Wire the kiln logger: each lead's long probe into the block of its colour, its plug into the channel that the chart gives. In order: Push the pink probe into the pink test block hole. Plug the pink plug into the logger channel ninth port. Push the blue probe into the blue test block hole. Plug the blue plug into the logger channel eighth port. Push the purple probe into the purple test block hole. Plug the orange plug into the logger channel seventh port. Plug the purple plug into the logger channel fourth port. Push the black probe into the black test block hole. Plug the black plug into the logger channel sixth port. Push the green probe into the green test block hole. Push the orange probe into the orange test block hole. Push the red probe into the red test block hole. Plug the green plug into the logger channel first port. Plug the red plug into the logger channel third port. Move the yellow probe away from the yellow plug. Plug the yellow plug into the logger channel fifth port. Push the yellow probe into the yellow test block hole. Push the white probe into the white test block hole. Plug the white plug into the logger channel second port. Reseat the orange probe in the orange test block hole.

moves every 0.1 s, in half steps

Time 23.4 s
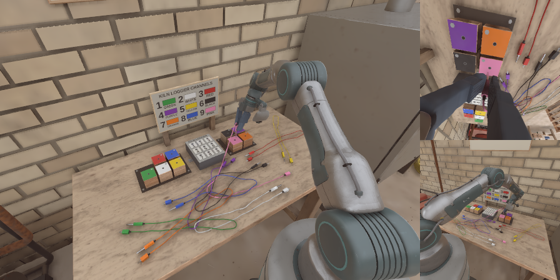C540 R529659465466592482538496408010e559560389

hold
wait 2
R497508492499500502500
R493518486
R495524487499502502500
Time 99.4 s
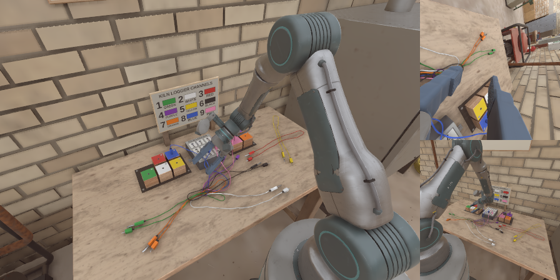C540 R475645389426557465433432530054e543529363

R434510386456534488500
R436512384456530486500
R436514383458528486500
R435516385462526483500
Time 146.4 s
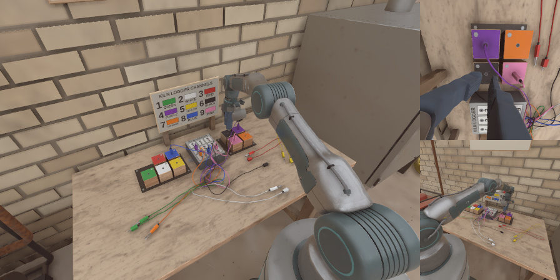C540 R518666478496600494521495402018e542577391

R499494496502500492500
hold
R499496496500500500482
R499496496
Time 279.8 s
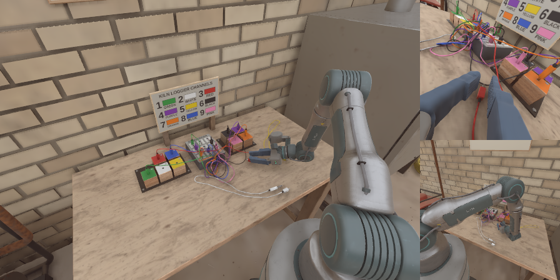C540 R543682440413537533531489594021e591568389

R501528498
R499520497
R499510497501500498495
R499506497
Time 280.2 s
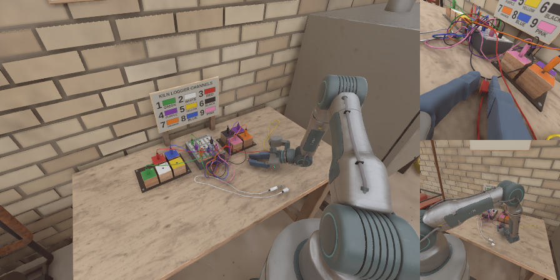C540 R543687440414537535533489594021e592572390

R499504497
hold
hold
R501502498500500500485
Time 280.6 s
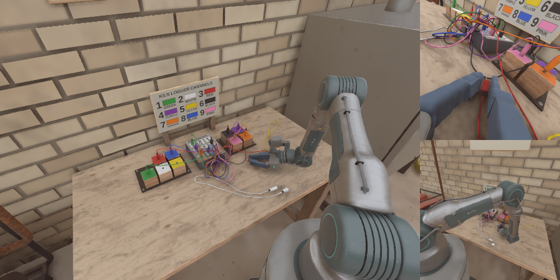C540 R543687440414537535533489594014e592572391

hold
hold
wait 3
R505500498
R511500494
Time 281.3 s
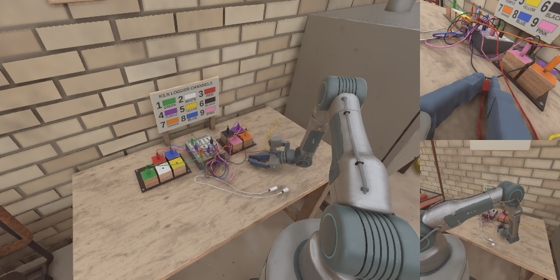C540 R543687440414537535533489594013e592573391

R522498490
R533496486
R543492482
R547484479
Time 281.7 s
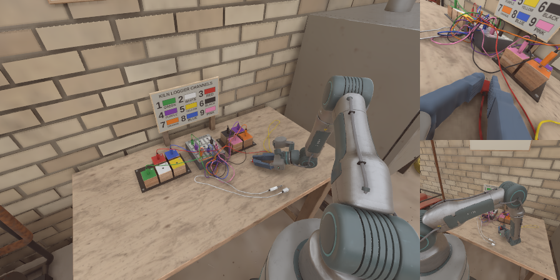C540 R549687438414537535534489594013e597572389

R541468481
R529452485501498498500
R505432494502494495500
R484424501507488490500
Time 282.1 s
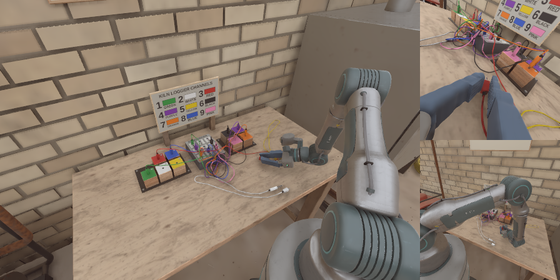C540 R555678435414538534532488594013e600563385

R466432506513474482500
R460448508517462475500
R456458511519458469500
R452464512519456467500
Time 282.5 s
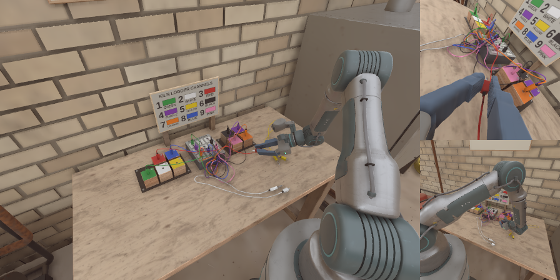C540 R547667437415549519507474596013e591551382

R449466512521456465500
R447470514522456463500
R446474514523458463500
R446476515524460464500
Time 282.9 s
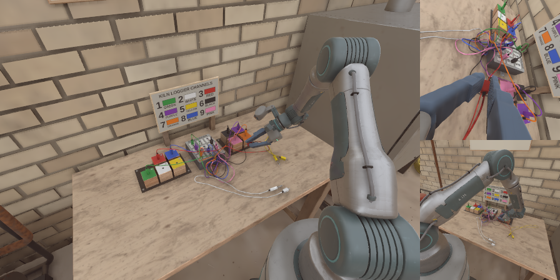C540 R537662441427569503469463588013e577543379

R446478517524460464500
R446478518526460465500
R446480520527460465500
R444482520528460466500
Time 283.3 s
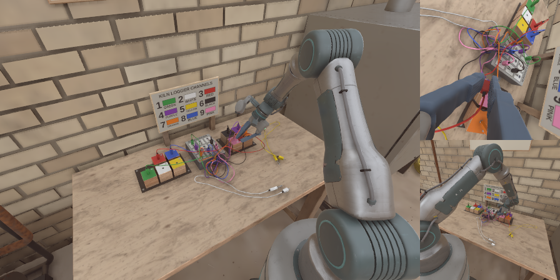C540 R527658445444583498440461570012e563538376

R442482523532460466500
R441484524533460466500
R439484525532462467500
R438486528532462470500
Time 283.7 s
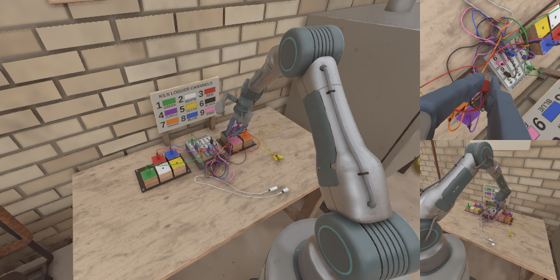C540 R513655451468595506412469537012e550536372

R436488529533460472500
R433490530535460472500
R432490531536460474500
R435492532534462477500
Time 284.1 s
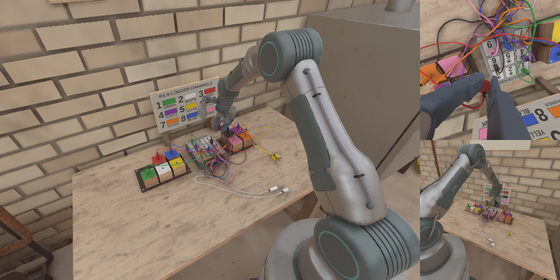C540 R500653458484596522402483504012e539537370

R443498529532466481500
R451502526527472485500
R461506522519480490500
R471506520511488494500
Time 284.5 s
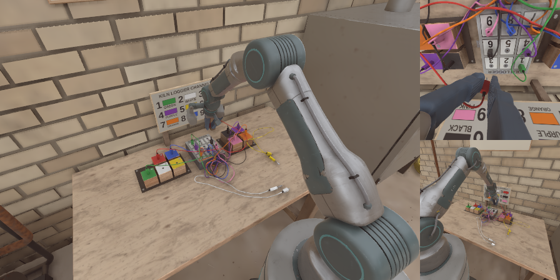C540 R490653463489593536402495482012e531540369

R483508513
R491504504
R498500500
hold
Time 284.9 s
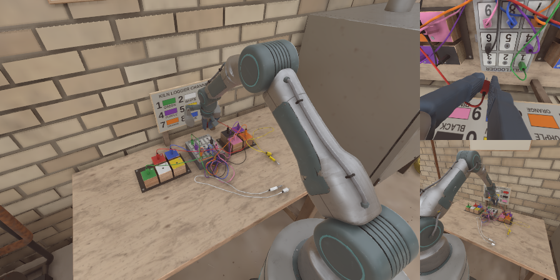C540 R486655466489592538402497479012e529543370

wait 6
R503498497
hold
hold
R500496498
R500498498
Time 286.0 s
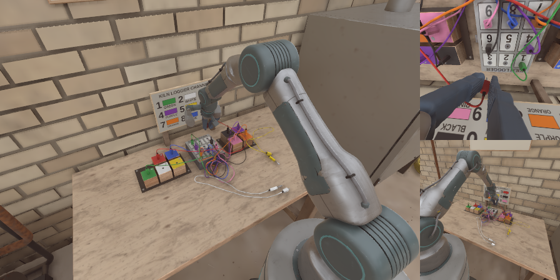C540 R487655466489592538402497479012e530543370

R500508498500500502500
R500522498
R500534498500498502500
R500540498
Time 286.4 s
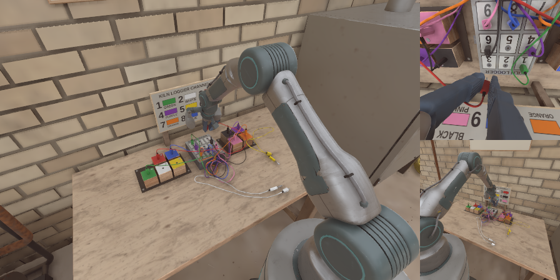C540 R487659466488592538402496479012e529545372

R500540498
R500538498
R500530498
R501524496
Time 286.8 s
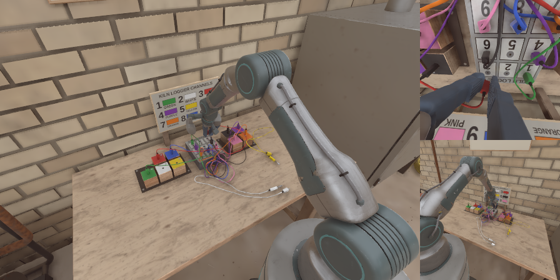C540 R487668466488592538402496478012e528549374

R501516496
R500514498
R500512498
R500512498
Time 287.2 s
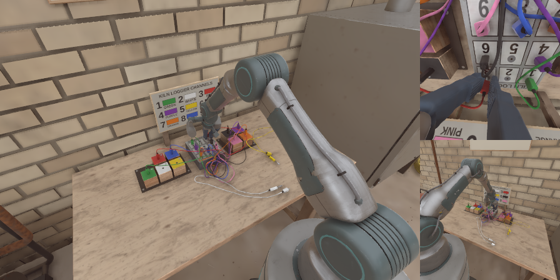C540 R487672466488592538402496478012e527552375

hold
hold
hold
R503504497486500497500
